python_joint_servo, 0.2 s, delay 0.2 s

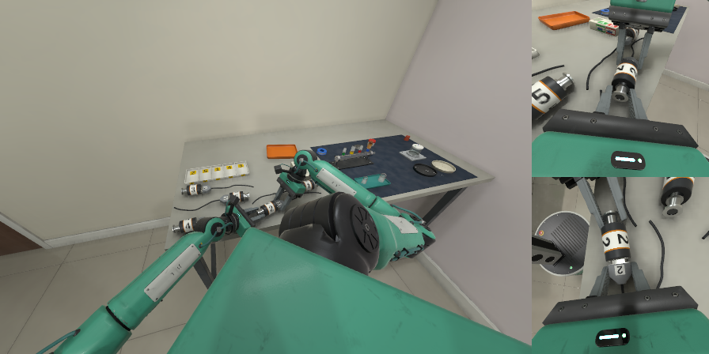R joints -48 37 60 122 -91 94 -67, 247 -537 823, 27 41 -87, 83 -56 0, 39. L joints 59 -20 -96 72 -85 27 -45, 301 -455 823, -33 -84 -43, -90 41 -11, 29. Torso joints 574. Camera 89 -80 1374, 33 -69 -65, -90 -43 0
right.servo_j([-0.837, 0.645, 1.040, 2.129, -1.584, 1.649, -1.174])
right.gripper.move(0.039)
left.servo_j([1.034, -0.357, -1.672, 1.264, -1.480, 0.468, -0.790])
left.gripper.move(0.029)
torso.move(0.574)

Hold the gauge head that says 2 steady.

right.servo_j([-0.848, 0.639, 1.066, 2.104, -1.573, 1.662, -1.208])
right.gripper.move(0.000)
left.servo_j([1.036, -0.356, -1.674, 1.266, -1.486, 0.461, -0.778])
left.gripper.move(0.001)
